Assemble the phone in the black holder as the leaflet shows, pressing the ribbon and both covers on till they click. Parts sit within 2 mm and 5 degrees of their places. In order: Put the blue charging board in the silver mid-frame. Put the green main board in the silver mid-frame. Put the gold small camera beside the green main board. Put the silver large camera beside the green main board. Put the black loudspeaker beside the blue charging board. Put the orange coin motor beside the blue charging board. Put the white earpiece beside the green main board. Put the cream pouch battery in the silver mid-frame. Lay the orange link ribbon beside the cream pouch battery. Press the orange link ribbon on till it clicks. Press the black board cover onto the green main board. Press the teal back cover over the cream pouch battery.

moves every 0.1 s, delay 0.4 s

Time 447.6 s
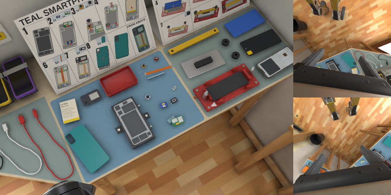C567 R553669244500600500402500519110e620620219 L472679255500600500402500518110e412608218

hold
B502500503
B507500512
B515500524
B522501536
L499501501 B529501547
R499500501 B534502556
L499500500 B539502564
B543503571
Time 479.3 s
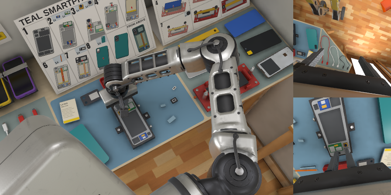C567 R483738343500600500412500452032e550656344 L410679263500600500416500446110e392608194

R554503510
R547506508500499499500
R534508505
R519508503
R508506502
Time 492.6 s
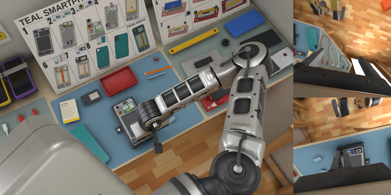C567 R505742317500600500412500452009e569660340 L410679263500600500416500446110e392608194

R501494500
R502490504500499500500
R505489511500498499500
R509492521500496500512
R514496531500494500500
R518499538500492500500
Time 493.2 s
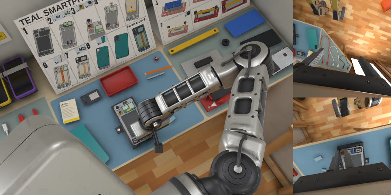C567 R506740317500600500412500452015e569659340 L410679263500600500416500446110e392608194

R520500542500491500500
R520500543500491500500
R520500543500491500500
R520500542500491500500
R520500542500491500500
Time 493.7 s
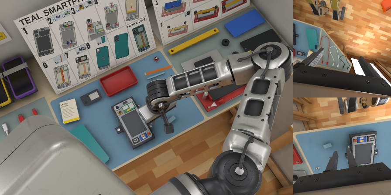C567 R514738334500600500419500442027e580655335 L410679263500600500416500446110e392608194

R519502540501491500500
R516506535501492500500e499498501
R512508525500494499500
R506507514
R503506505501499500500
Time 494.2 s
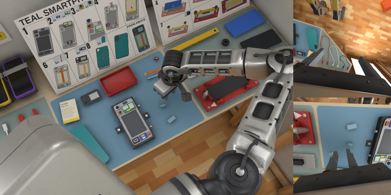C567 R523738355500600499428499430027e585654332 L410679263500600500416500446110e392608194

hold
R501501500500500500500
hold
hold
R500506500
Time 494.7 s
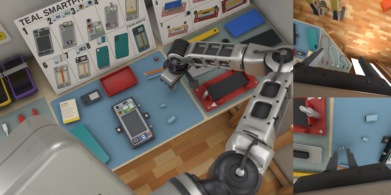C567 R528741364500600500434500425027e584654333 L410679263500600500416500446110e392609194

R500511500500499500500
R500513500
R500511500
R499508500
R500506500
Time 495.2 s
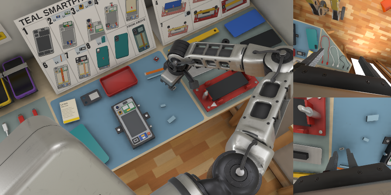C567 R528743364500600500434500425027e584654333 L410679263500600500416500446110e392609194

hold
hold
R500499501500500500483
hold
R500500500
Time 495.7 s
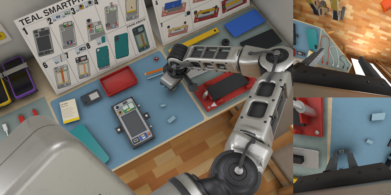C567 R528747364500600500434500425027e582656334 L410679263500600500416500446110e392609194

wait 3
R500501500
hold
hold
R500495500
R500489500
R499482500
R496478499
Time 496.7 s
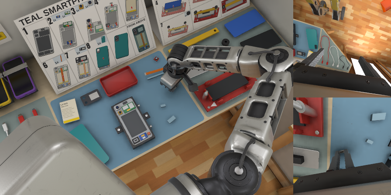C567 R528747364500600500434500425015e582656334 L410679263500600500416500446110e392609194

R487481495500503500500
R476487491500506500500
R462494486500508500500
R453498483500510500500e465498517
R449500481500512500500e459500517
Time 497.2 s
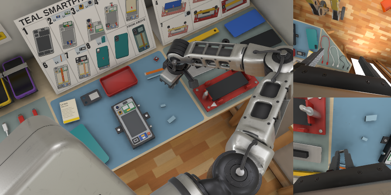C567 R525739363500600500433500426015e584654333 L410679263500600500416500446110e392609194

R448500481500512500500
R449501480500512500500
R451501482500511500500
R461502486500509501500
R473505489500506501500
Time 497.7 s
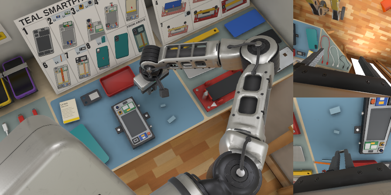C567 R504737356500600500421500438015e571653340 L410679263500600500416500446110e392608194

R485506494500503501500
R494505499
R499503500
R501501500500500500500
hold
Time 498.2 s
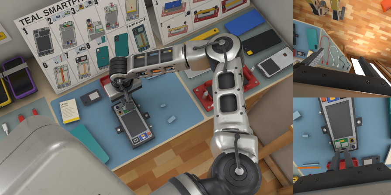C567 R483739348500600500412500452015e550657344 L410679263500600500416500446110e392608194

hold
R500504500
R500507500
R500507500
R500505500
R500503500500501500500
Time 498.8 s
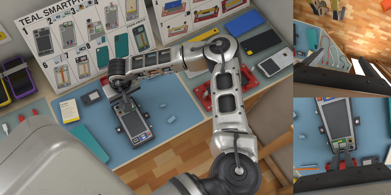C567 R483740348500600500412500452015e550657343 L410679263500600500416500446110e392608194

hold
hold
R500501500500500500510
R500501500500500500506
hold
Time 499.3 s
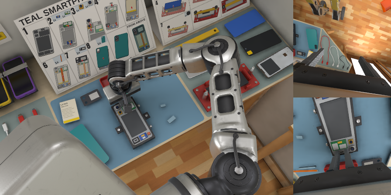C567 R483742348500600500412500452015e549659343 L410679263500600500416500446110e392608194

R500496500
R499491499
R492488499500501500500
R482489498500502500540
R467494495500504500540e469497500
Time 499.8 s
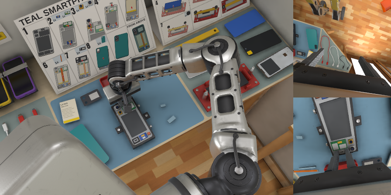C567 R483742348500600500412500452021e549659343 L410679263500600500416500446110e392608194

R455498493500505500540
R447500492500506500515
R445500491500506500500
R444500491500506500500
R445500492501506500500
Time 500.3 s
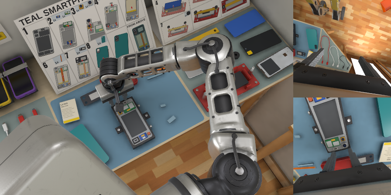C567 R473738346500600500410500456063e538657343 L410679263500600500416500446110e392608194

R450503493501506500500
R459507494500505501500
R474508496500503501500
R488507499
R496504500
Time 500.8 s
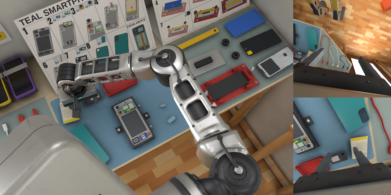C567 R444738342501600500406501466069e510662334 L410679263500600500416500446110e392608194

hold
hold
hold
R500505501
R500509501
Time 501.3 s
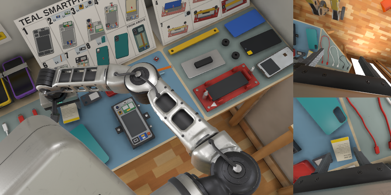C567 R434741340500600500405500470069e502665328 L410679263500600500416500446110e392608194

R500510500
R500508500
R500505500
R500503500500501500500
R500502500
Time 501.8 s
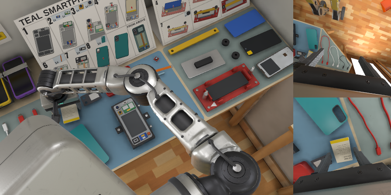C567 R434744340500600500405500470069e501667327 L410679263500600500416500446110e392608194

hold
hold
R500500500500500500484
hold
hold
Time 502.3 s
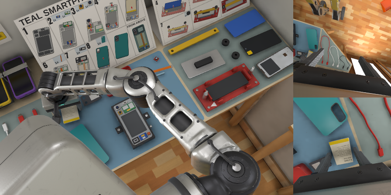C567 R434746340500600500404500471069e501668327 L410679263500600500416500446110e392608194

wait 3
R500501500
hold
hold
R500495500
R501489500
R504483500
R509481498500499500500
R520485496500497500500
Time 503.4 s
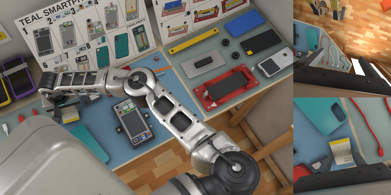C567 R434746340500600500404500471057e501667327 L410679263500600500416500446110e392608194

R532492493500496500500
R543497491500496500500
R548499490500496500500
R551500489499495499500
R551500489499495499500
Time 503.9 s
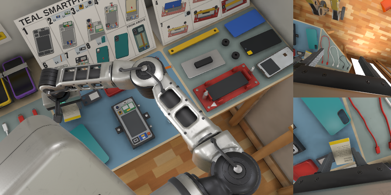C567 R438738339500600500405500469057e507662332 L410679263500600500416500446110e392608194

R550500490500495499500
R550501489500495499500
R550501489499495499500e542493503
R547501490499495500500e543491501
R538503492500496500500e535495499
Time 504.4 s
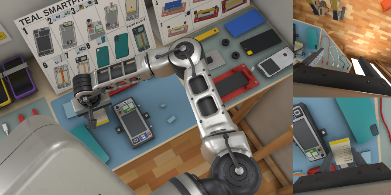C567 R466737333500600500408500460057e536657343 L410679263500600500416500446110e392609194

R527505494
R514506497500499499500
R505506499
hold
R500501501
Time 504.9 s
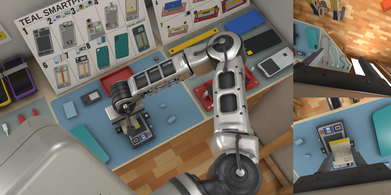C567 R488738329499600500412499453057e553655343 L410679263500600500416500446110e392609194

hold
R500500500
hold
R500503499
R500506499
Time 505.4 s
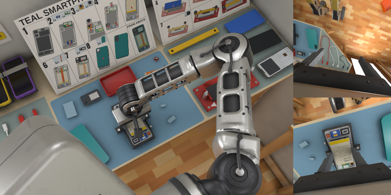C567 R492740328500600500412500452057e556656343 L410679263500600500416500446110e392609194

R500507500
R500505500
hold
hold
R500500500
hold
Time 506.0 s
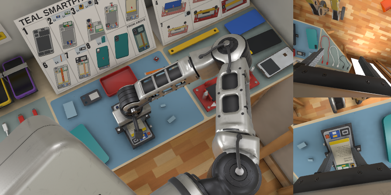C567 R492742328500600500412500453057e555657343 L410679263500600500416500446110e392609194

hold
hold
R500500500500500500510
R500500500500500500506
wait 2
R500498500
R500494500
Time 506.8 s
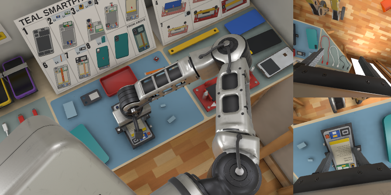C567 R492742328500600500412500453067e555657343 L410679263500600500416500446110e392609194

R501491502500501500500
R504490507500506500500
R508491514500513500460
R513495524500521500460
R517498533500528500466
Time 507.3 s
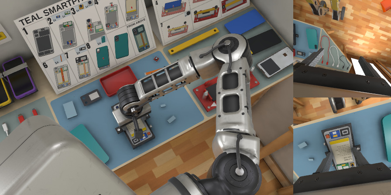C567 R492741328500600500412500453063e556656343 L410679263500600500416500446110e392609194

R519500537500532500500
R519500538500533500500
R520500538500533500500
R520500538500533500500
R520501537500533500500e509498497
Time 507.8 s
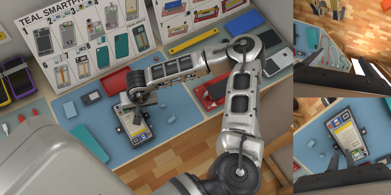C567 R498738340500600500401500486021e563655342 L410679263500600500416500446110e392609194

R520501537500533500500
R519500538501533500500
R519499539501533500500
R520500538500533500500
R519502536500531500500
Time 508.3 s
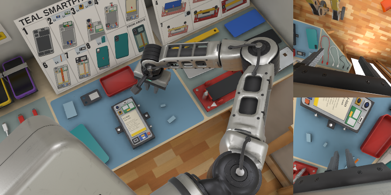C567 R509738360500600499411500546021e571655339 L410679263500600500416500446110e392609194

R516505531500527500500
R512507524501521500500
R508508515501513500500
R503506507501506500500
hold
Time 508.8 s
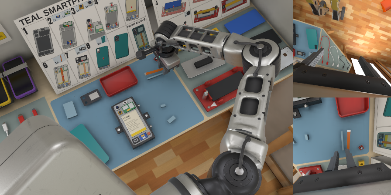C567 R519738380500600500453500588021e572656339 L410679263500600500416500446110e392609194

R500501500
hold
hold
R500506500
R500513500
R500515500
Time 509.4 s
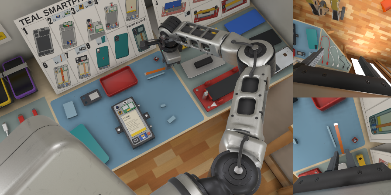C567 R522741385500600500468500595021e570658339 L410679263500600500416500446110e392609194

R500512500
R500508500
R500505501
hold
R500501500
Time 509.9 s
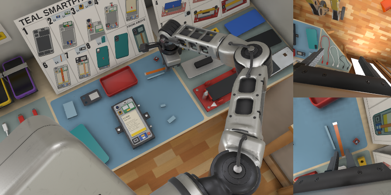C567 R522746385500600500468500595021e569660340 L410679263500600500416500446110e392609194

R500500499499500499486
hold
R500500500500500500500
hold
hold
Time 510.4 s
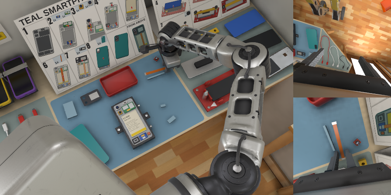C567 R522748385500600500468500595020e568661340 L410679263500600500416500446110e392609194

R500501500
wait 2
R500496500
R500489500
R500481500e506488499
R498478498500498500500
R494481491500491500500
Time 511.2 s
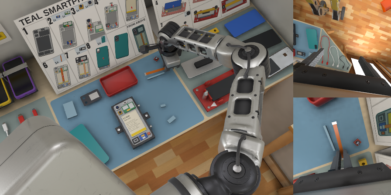C567 R522748385500600500468500595009e568661340 L410679263500600500416500446110e392609194

R489487483500483500500
R484493474500474500500
R479498467500467500500
R476500463500463500500
R476501462499462500500
